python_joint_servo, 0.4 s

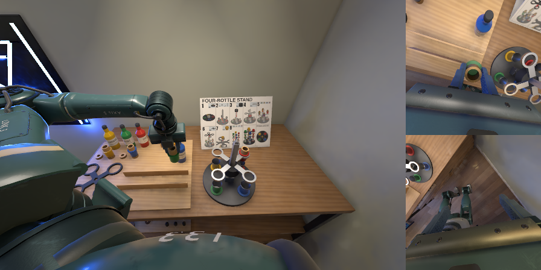R joints -6 126 38 117 -45 96 -136, 310 -278 460, 0 0 -100, 0 -100 0, 110. L joints 98 78 -100 133 -102 88 -88, 356 321 224, 17 12 -98, 60 -80 0, 32. Torso joints 438. Base. Head 30 40. Camera 103 43 596, 66 38 -64, 50 -87 0
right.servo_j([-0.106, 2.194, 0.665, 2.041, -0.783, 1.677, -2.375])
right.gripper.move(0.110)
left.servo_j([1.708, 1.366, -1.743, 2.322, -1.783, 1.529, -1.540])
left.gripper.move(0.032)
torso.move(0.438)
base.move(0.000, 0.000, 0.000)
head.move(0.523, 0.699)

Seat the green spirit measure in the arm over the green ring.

right.servo_j([-0.105, 2.194, 0.666, 2.039, -0.781, 1.680, -2.376])
left.servo_j([1.696, 0.965, -1.711, 2.256, -1.731, 1.506, -1.494])
left.gripper.move(0.026)
torso.move(0.437)
head.move(0.522, 0.699)
